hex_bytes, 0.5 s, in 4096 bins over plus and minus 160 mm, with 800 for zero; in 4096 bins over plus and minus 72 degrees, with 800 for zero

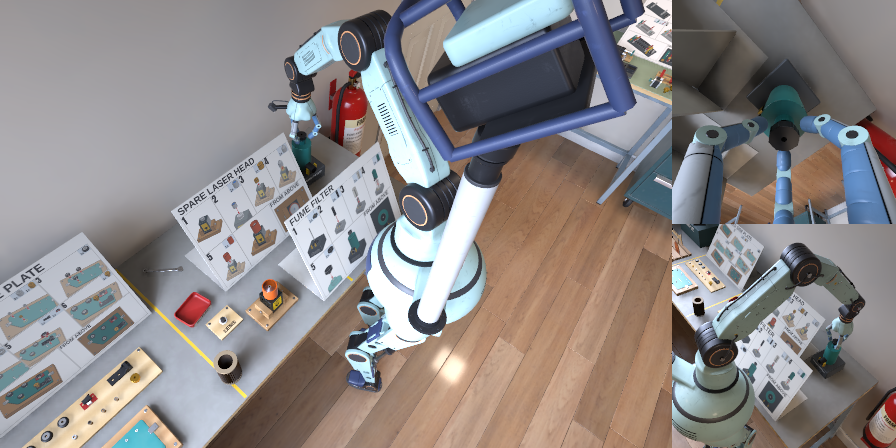R -58 926 1050, 0 100 0, 41 0 91, 43, tips 0 -30 146, 26 15 147, -26 15 147. Base. Camera 1121, 5 80 59, 100 -6 0

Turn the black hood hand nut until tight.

8008008007FB8072FEC5A80083F7FF7B77DA8018547CF801800800800
